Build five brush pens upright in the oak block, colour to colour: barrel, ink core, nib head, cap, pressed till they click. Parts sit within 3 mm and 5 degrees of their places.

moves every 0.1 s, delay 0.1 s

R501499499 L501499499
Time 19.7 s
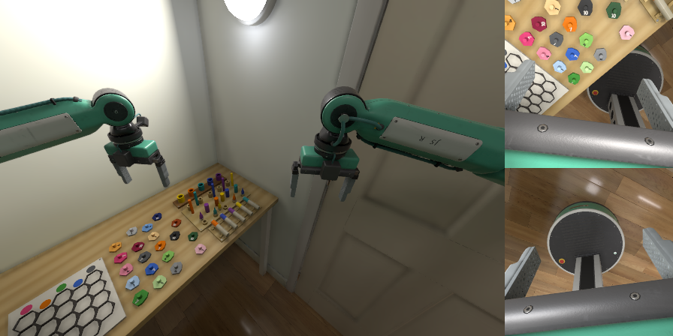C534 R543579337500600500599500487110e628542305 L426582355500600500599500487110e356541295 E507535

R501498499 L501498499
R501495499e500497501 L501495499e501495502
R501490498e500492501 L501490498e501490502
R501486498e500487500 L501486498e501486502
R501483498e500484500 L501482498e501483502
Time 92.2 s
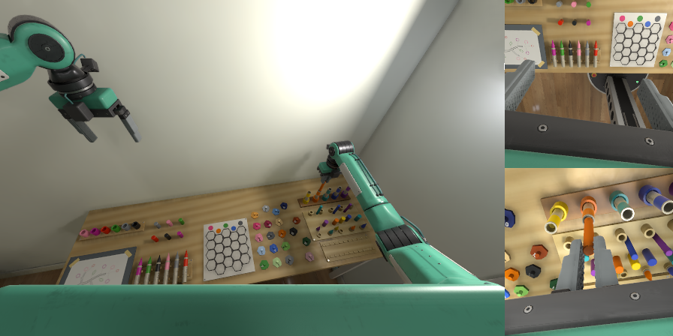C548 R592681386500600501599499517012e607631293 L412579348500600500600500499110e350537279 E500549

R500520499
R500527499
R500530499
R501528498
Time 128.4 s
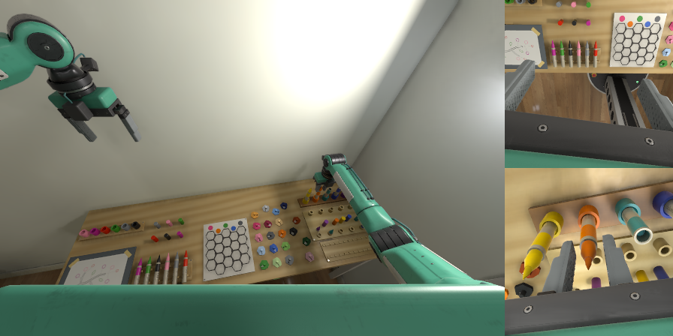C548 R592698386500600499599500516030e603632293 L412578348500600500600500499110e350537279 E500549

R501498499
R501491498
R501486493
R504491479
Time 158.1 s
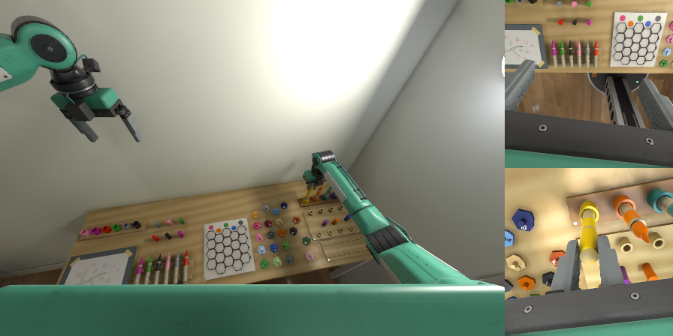C548 R578692384500600500599500517019e601634294 L412579348500600500600500499110e350537280 E500549

R501499498500500501513
hold
hold
hold
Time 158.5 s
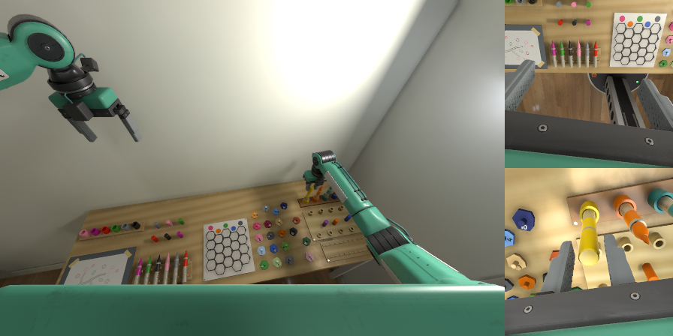C548 R578692383499600499599501517032e601634292 L412578348500600500600500499110e350537279 E500549

R501497499
R501490500
R501482499
R504475495
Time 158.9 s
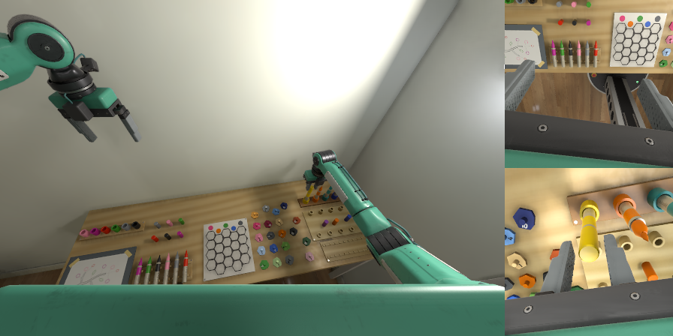C548 R578689383499600500599501517032e602633293 L412578348500600500600500499110e350537279 E500549

R510476489
R519495481
R526517473
R531529468
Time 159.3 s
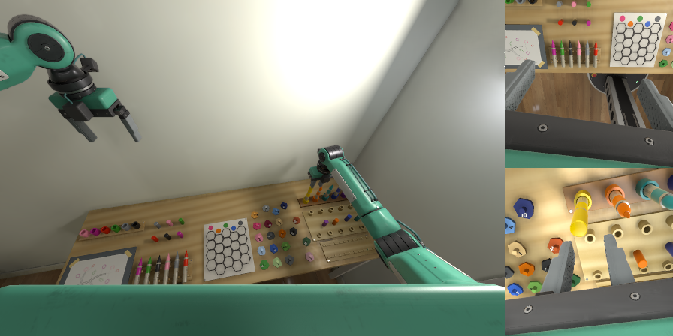C548 R582683379500600500599500517032e607633289 L412579348500600500600500499110e350537279 E500549

R533532467
R533533467
R532533467
R531532467
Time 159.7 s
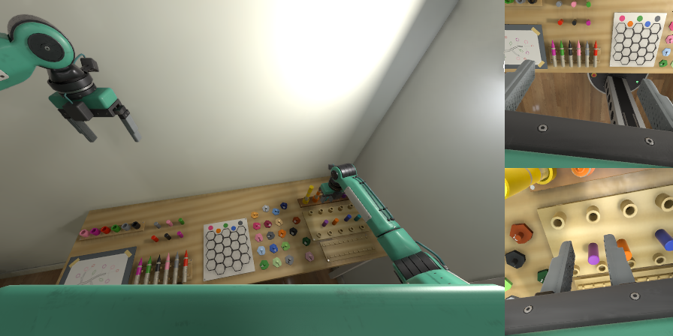C548 R595696366499600500599501517032e615636274 L412578348500600500600500499110e350537279 E500549

R530530469
R523523475
R515514484
R508506492
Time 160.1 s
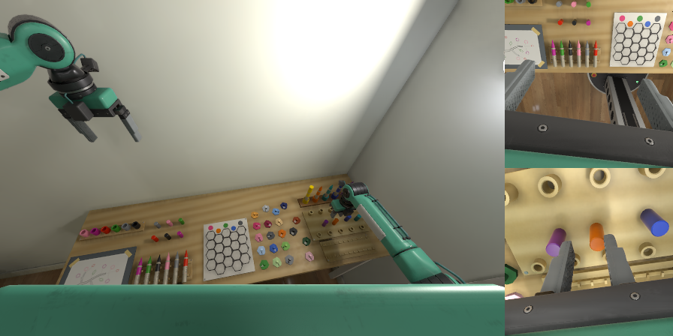C548 R607709353499600500599501517032e621637262 L412578348500600500600500499110e350537279 E500549

hold
hold
hold
R500505499
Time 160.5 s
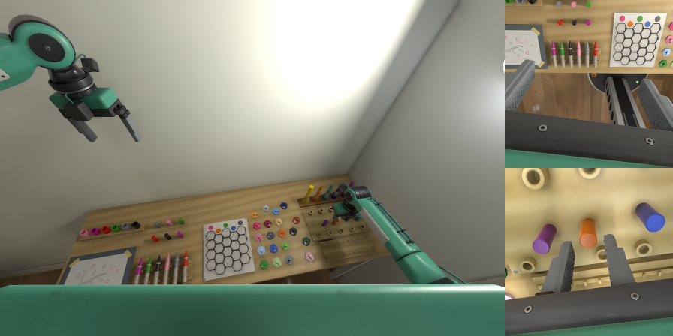C548 R609711351499600500599501517032e622636261 L412579348500600500600500499110e350537279 E500549

R500511499
R499515499
R499515500
R500512499
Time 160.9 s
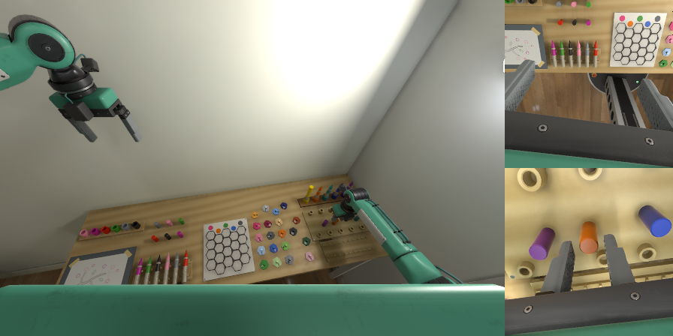C548 R609715351499600500599501517032e620637261 L412578348500600500600500499110e350537279 E500549

R500507499
hold
hold
R501499499500500499477
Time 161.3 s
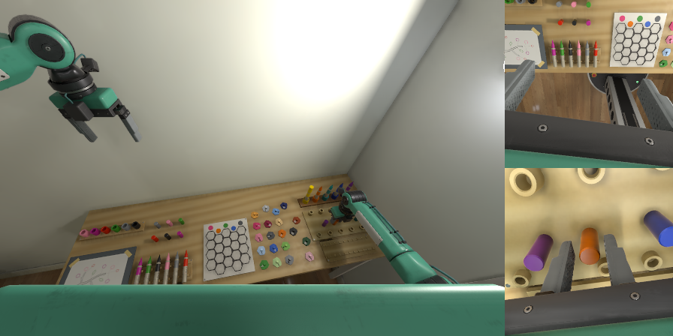C548 R609719351499600500599501517032e619638262 L412579348500600500600500499110e350537279 E500549

hold
hold
hold
R500498499
R500491499
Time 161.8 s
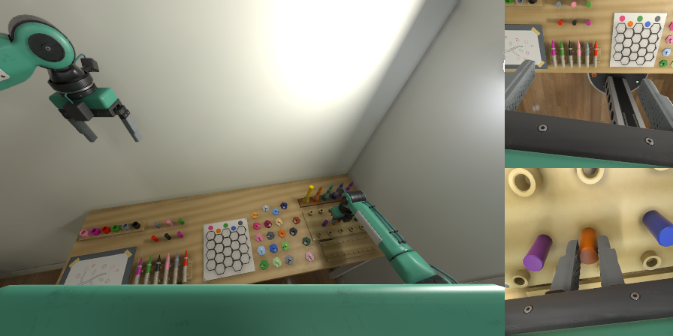C548 R609719351500600500599500517019e619638262 L412579348500600500600500499110e350537279 E500549

R499482500
R497468506
R494458512
R489456522
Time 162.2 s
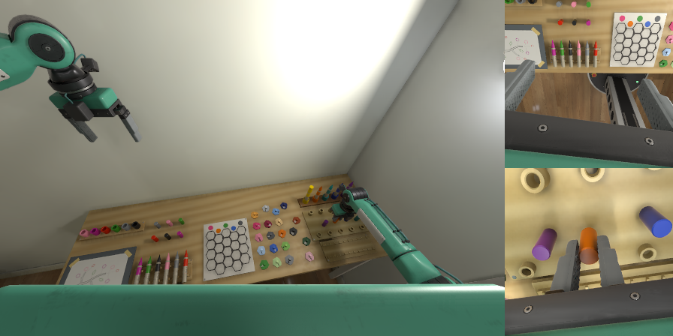C548 R608711353500600500599500517019e621637262 L412578348500600500600500499110e350537279 E500549

R485460529
R482463535
R481466537
R481467537
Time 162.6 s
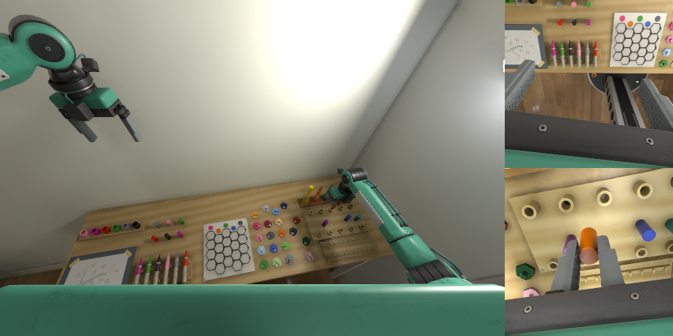C548 R603694365500600500599500517019e619634273 L412579348500600500600500499110e350537279 E500549

R482468536
R483472532
R485479528
R491494518
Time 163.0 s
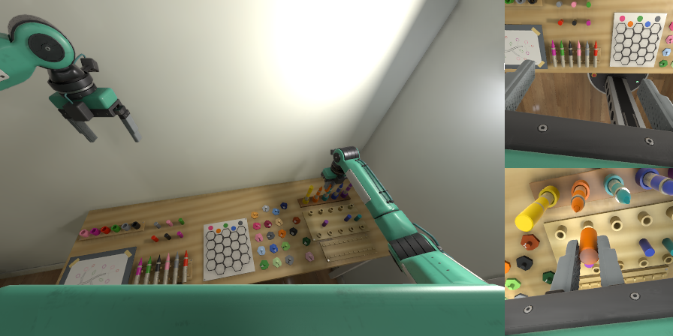C548 R595680380500600499599500517019e613630289 L412579348500600500600500499110e350537279 E500549

R496506508
R499507501
hold
R501500498
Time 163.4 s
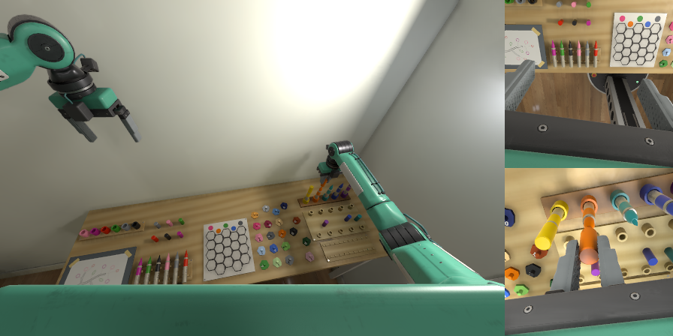C548 R592680386500600499599500517019e609629294 L412579348500600500600500499110e350537278 E500549

hold
hold
hold
R500505499
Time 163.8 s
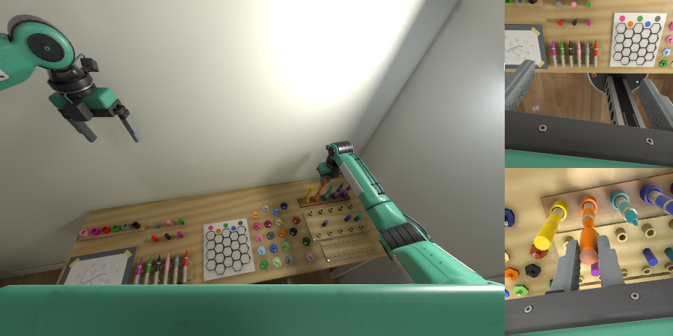C548 R592681386500600500599500517019e609629294 L412579348500600500600500499110e350537279 E500549

R500511499500500501500
R500516498
R501518499
R501516499
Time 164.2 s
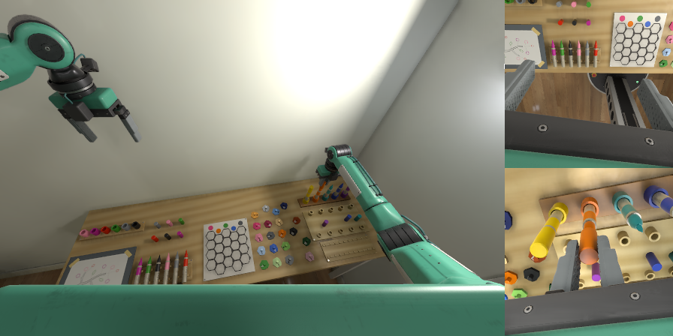C548 R592686386499600499599501517019e608630294 L412579348500600500600500499110e350537279 E500549

R501513499
R501512498
R501512497
R501513496499500500500
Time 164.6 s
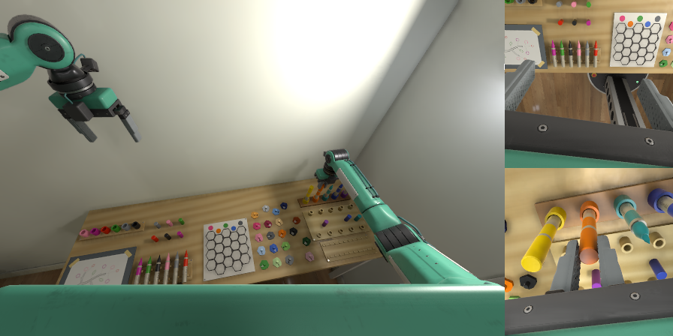C548 R592692386499600500599501517019e606631294 L412579348500600500600500499110e350537279 E500549

R502517495
R502517496
hold
hold
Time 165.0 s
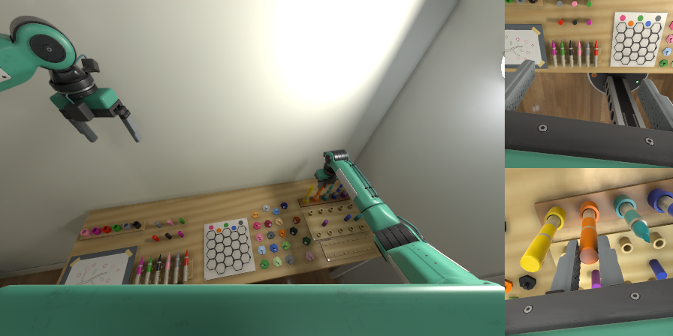C548 R593692387499600500599500517019e607631296 L412579348500600500600500499110e351537281 E500549

hold
R501508497
R500501498500500500500
R500499499
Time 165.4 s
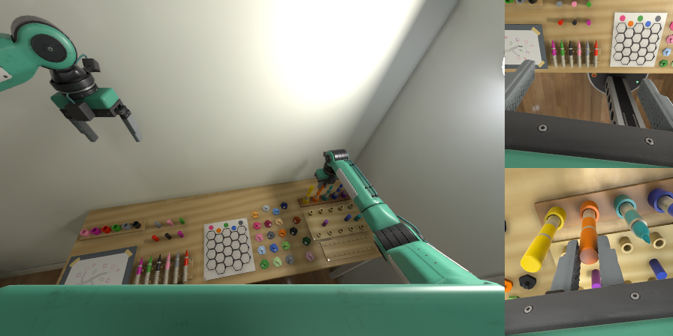C548 R593692387499600500599501517019e606630295 L412579348500600500600500499110e351537280 E500549

R500499499500500500513
R500499498
hold
hold
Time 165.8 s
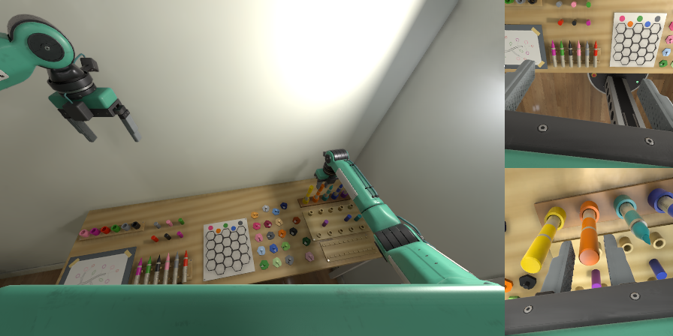C548 R592692386500600499599501517032e606631294 L412578348500600500600500499110e350537279 E500549

R501497499
R501490499
R501482499
R505475496e511493500
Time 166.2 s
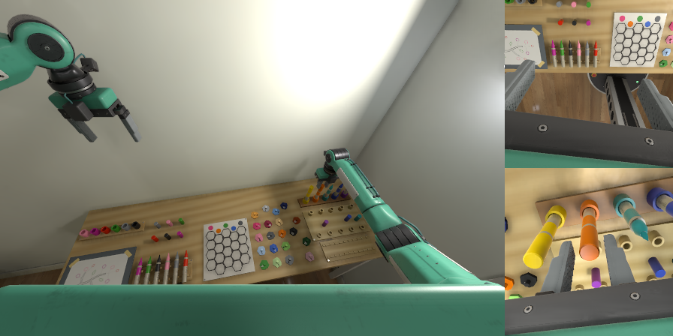C548 R592689386500600499599501517032e607631293 L412578348500600500600500499110e350537279 E500549

R511474492
R523491486
R533511480
R539523476
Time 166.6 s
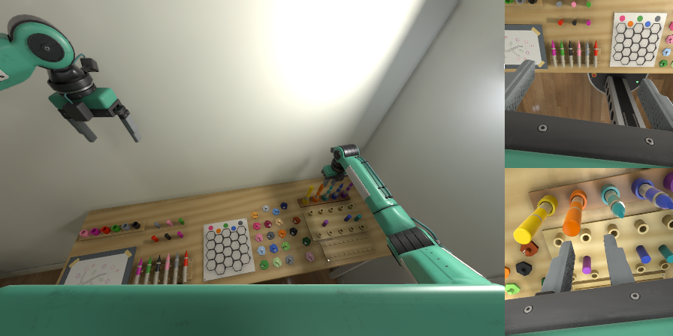C548 R599683382500600500599500517032e613629290 L412579348500600500600500499110e350537279 E500549

R540526475
R541527474
R541526474
R540526475
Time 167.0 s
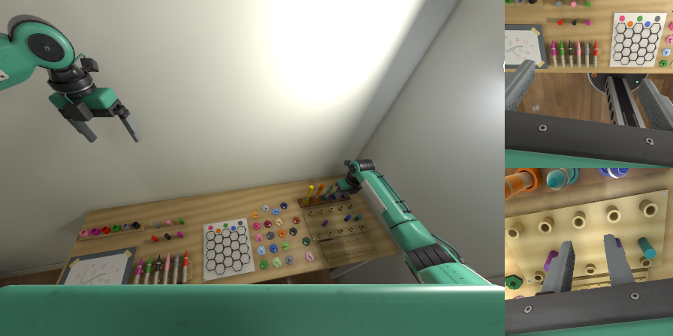C548 R616695371499600499599501517032e621630280 L412578348500600500600500499110e350537279 E500549

R539526475
R540526475
R537525476
R528518482
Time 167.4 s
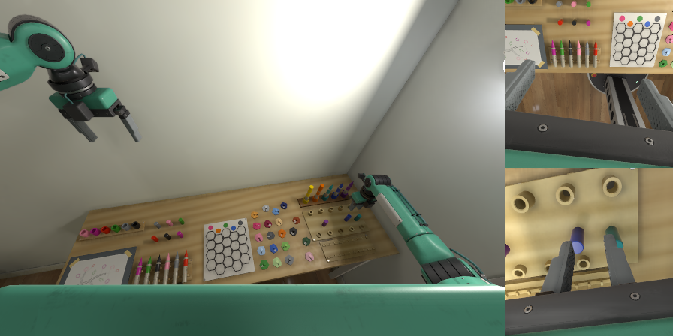C548 R633706361499600499599501517032e626629271 L412578348500600500600500499110e350537279 E500549

R518511488
R509505494
hold
hold
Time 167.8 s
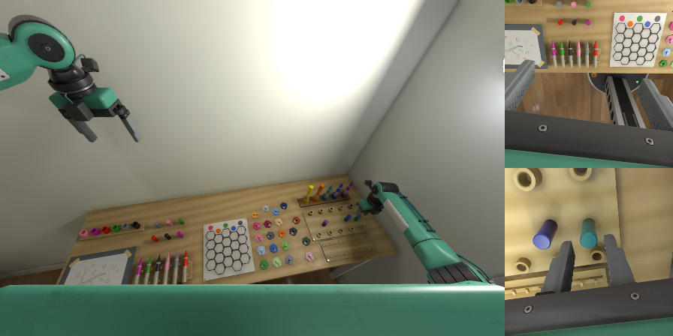C548 R640711357499600500599501517032e628629268 L412578348500600500600500499110e349537279 E500549

hold
R500504499
R500510499
R499514499
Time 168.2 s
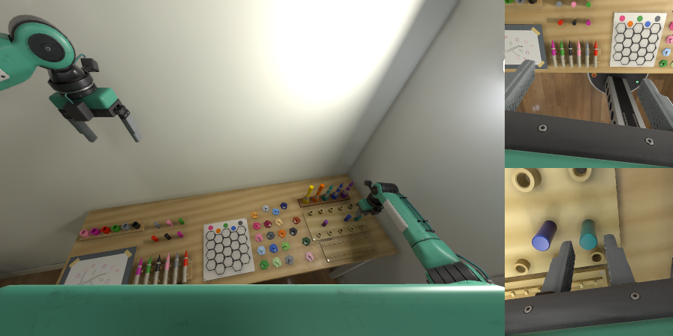C548 R640713357499600500599501517032e628629268 L412579348500600500600500499110e350537279 E500549

R499516499
R499512499
R500506499
hold
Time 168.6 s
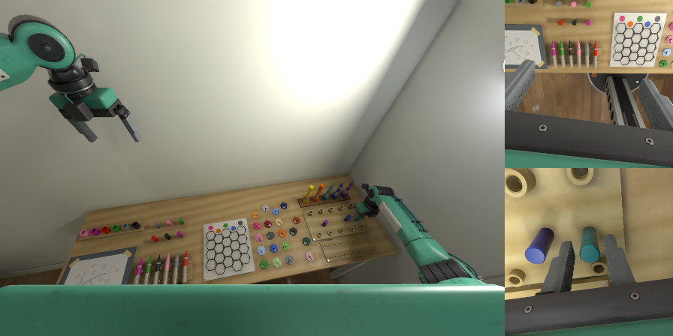C548 R640719357499600499599501517032e625631270 L412579348500600500600500499110e350537279 E500549

hold
R500499499501500500477
hold
hold
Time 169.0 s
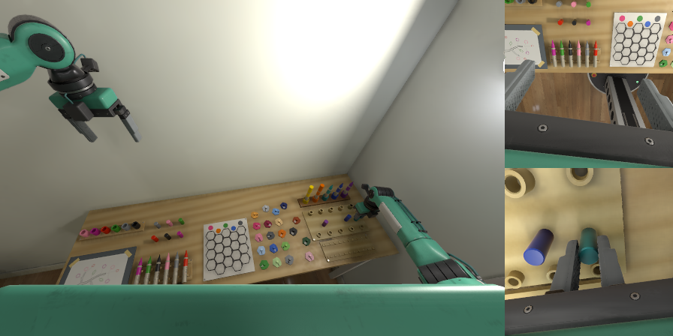C548 R640719357499600500599501517019e625631270 L412579348500600500600500499110e350537279 E500549

hold
R500498499
R500492499
R499483500
R496470503
R491461508
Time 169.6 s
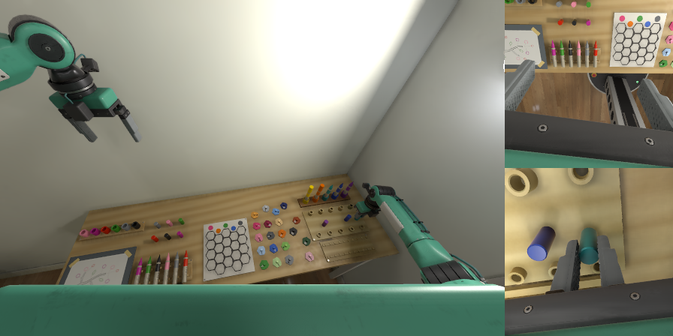C548 R640716357500600500599500517019e626630269 L412579348500600500600500499110e350537279 E500549

R483461514
R476464521
R471468526
R469471528
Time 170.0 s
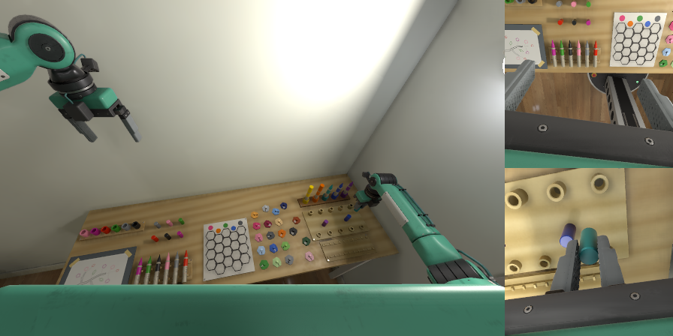C548 R633700363500600501599500517019e628628271 L412578348500600500600500499110e349537279 E500549

R468472528
R469472527
R469472527
R470474527
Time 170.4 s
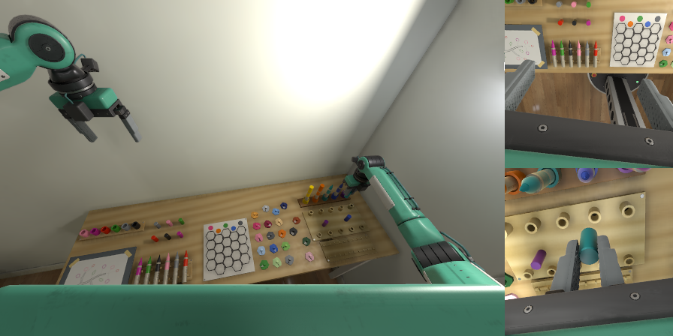C548 R620687376500600500599500517019e623627282 L412579348500600500600500499110e350537279 E500549

R473478524
R478485520
R486498512
R493507505
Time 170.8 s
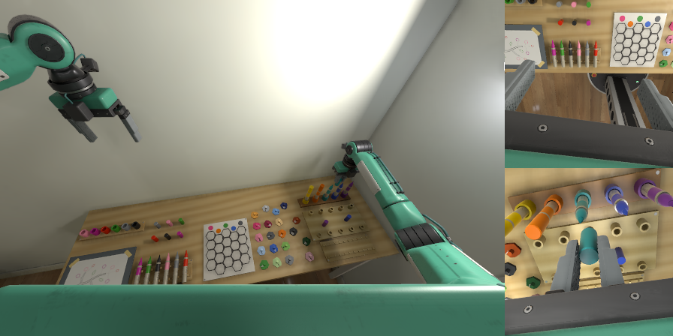C548 R608678386500600500599500517019e616625293 L412579348500600500600500499110e350537279 E500549

R499507500
hold
hold
hold
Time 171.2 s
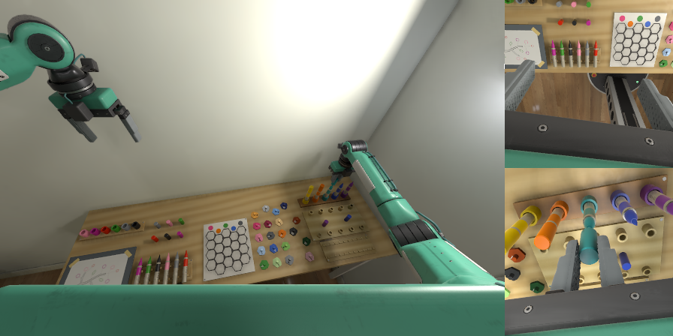C548 R606681388500600500599500517019e614625294 L412579348500600500600500499110e350537279 E500549

R500505499
R500511499
R500516499
R501518499
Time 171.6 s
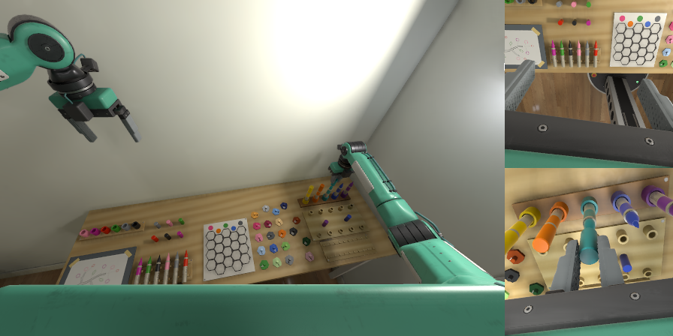C548 R606683388499600500599500517019e613625294 L412579348500600500600500499110e350537279 E500549

R501516499
R501513499
R500512498
R500512497499501500500
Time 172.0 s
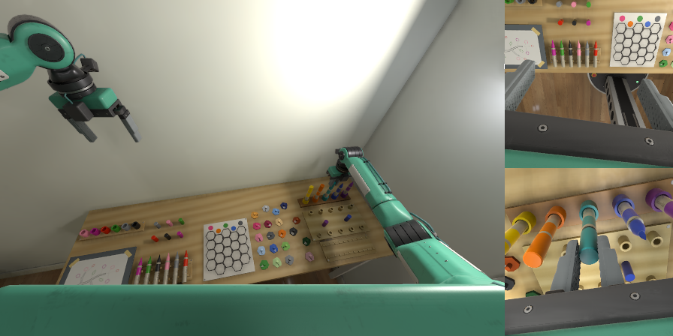C548 R607690388499600500599501517019e611626295 L412579348500600500600500499110e350537279 E500549

R501513496
R501517495
R501517495
hold
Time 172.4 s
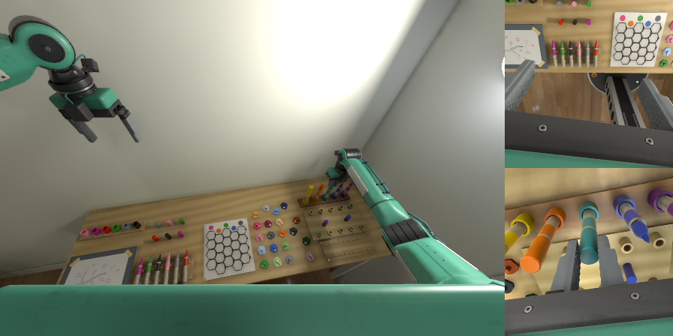C548 R607692389500600501599500516019e611627297 L412579348500600500600500499110e351537280 E500549

hold
hold
R501515496
R501508497
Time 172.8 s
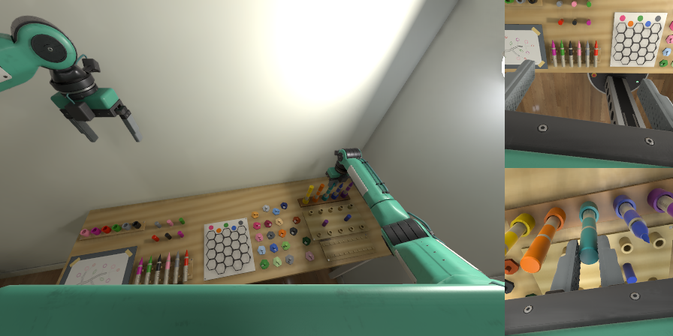C548 R607692390500600500599500516019e611626297 L412579349500600500600500499110e351537281 E500549

R500500498500500500500
R501498499
R501498499500499501513
hold
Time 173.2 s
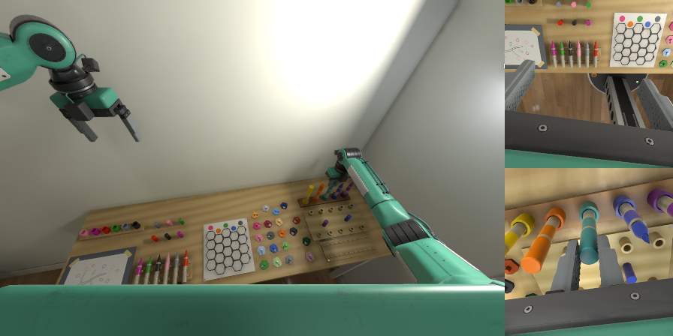C548 R606692388500600500599500516019e611627295 L412579348500600499600500499110e350537279 E500549

R500498498501500500500
R500499498
R500498499
R500492499
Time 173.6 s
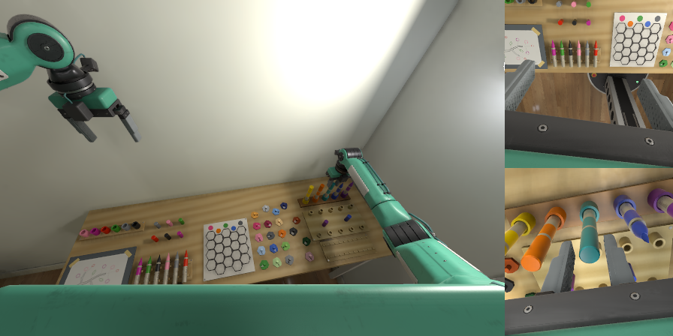C548 R606691388499600500599501517032e611627295 L412578348500600500600500499110e350537279 E500549

R501485498
R505479491
R511479483
R517493474
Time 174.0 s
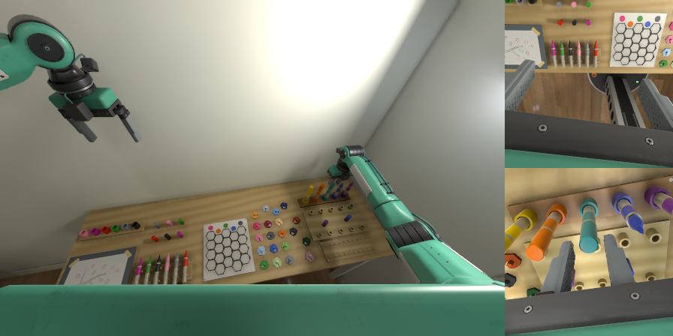C549 R607686387499600500599501517032e614626293 L412579348500600499600500499110e350537278 E500549

R521511466
R524522463
R524526464
R524527463
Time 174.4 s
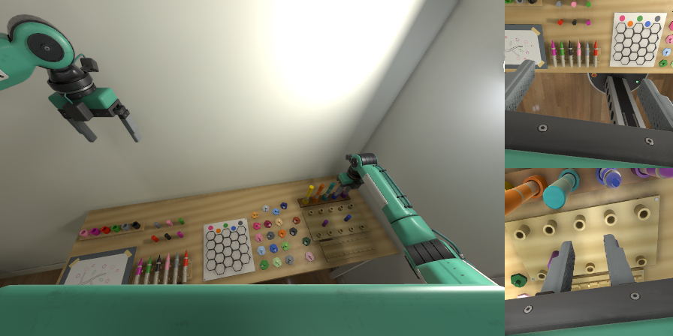C548 R617690372499600500599501517032e623629277 L412578348500600500600500499110e350537279 E500549

R522527465
R519531470
R514534477
R508529486
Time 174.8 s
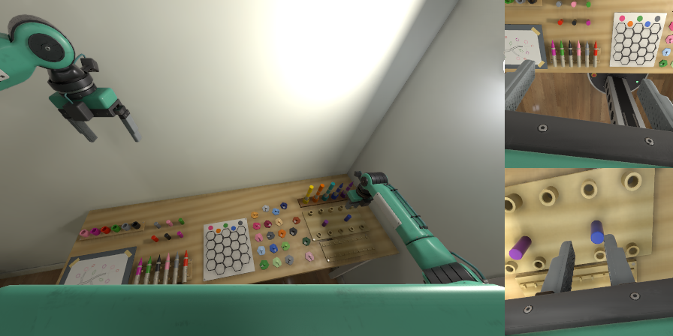C548 R625701360499600500599501517032e627631267 L412578348500600500600500499110e349537279 E500549

R503520494
R500509499500500499500
R500502499
R500499499
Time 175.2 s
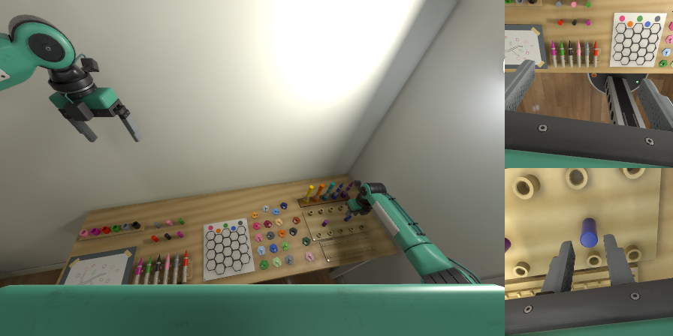C548 R627711356499600500599501517032e625632266 L412579348500600500600500499110e350537279 E500549

hold
R500500499
R500504499
R500510500
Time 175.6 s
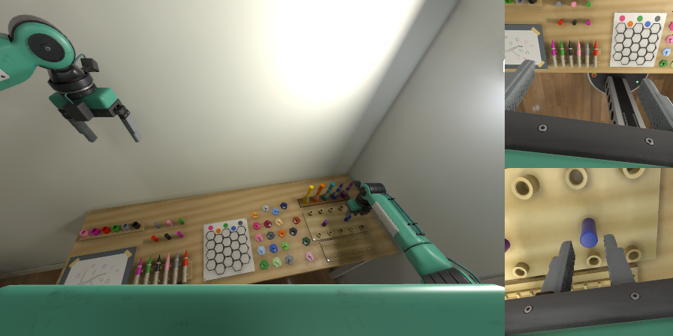C548 R627711356500600500599500517032e625633266 L412578348500600500600500499110e350537279 E500549

R499514500
R499516499
R500512498
R501506498500500500500
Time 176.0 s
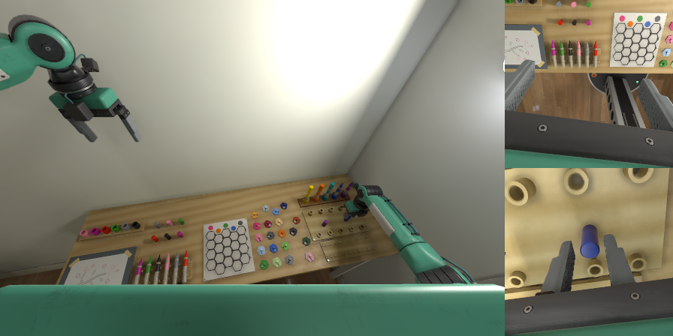C548 R627717357500600500599500517032e623634267 L412579348500600500600500499110e350537279 E500549

R500502499
hold
hold
R500499499500500500477
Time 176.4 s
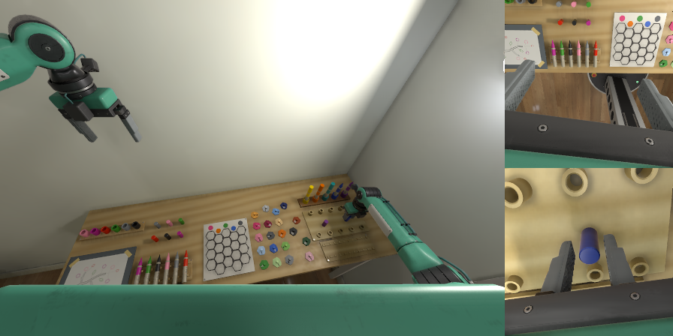C548 R627719356500600500599500517032e622634268 L412579348500600500600500499110e350537279 E500549

hold
hold
hold
R500498499
R500491499
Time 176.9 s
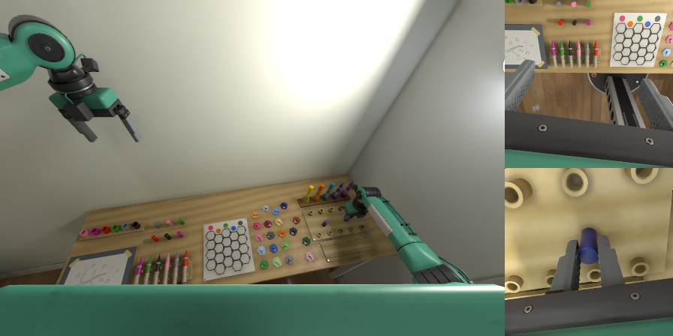C548 R627719356500600500599500517019e622634268 L412579348500600500600500499110e350537279 E500549

R500482500
R500469504
R499458509
R497454517
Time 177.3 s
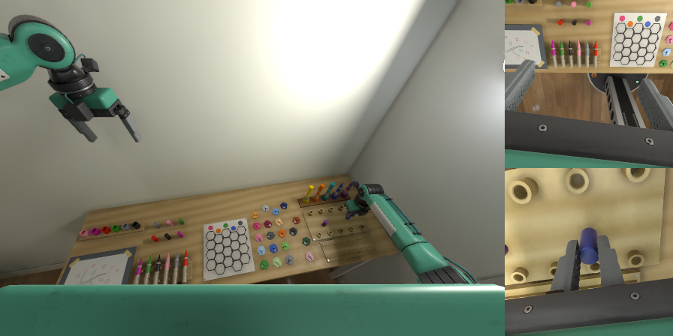C548 R627711357500600500599500517019e625633267 L412579348500600500600500499110e350537279 E500549

R495455524
R494460532
R492465538
R492468540
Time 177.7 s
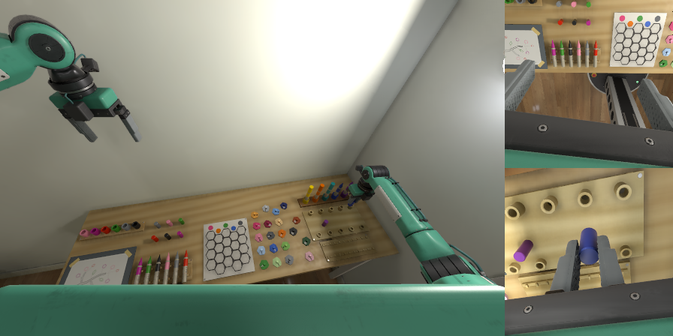C548 R625693368500600500599500517019e626628275 L412578348500600500600500499110e350537279 E500549

R492470540
R493474536
R494481530
R497495518
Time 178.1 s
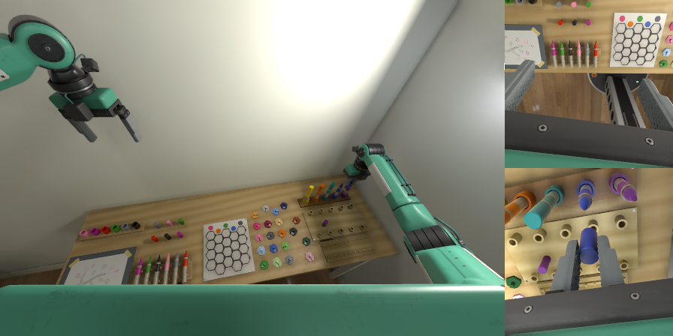C548 R622680385499600500599501517019e620622291 L412579348500600500600500499110e350537279 E500549

R498507508
R500507502
R500502500
hold
